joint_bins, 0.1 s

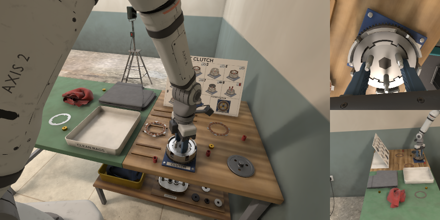R joints 47 34 117 0 29 30, 380 -341 894, 0 -1 -100, -97 -23 0, 47. Torso joints 536. Base. Camera -28 -242 1333, 82 -7 -57, -7 -100 3

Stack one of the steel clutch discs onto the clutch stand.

128 128 128 128 128 128 100 128 128 128 128
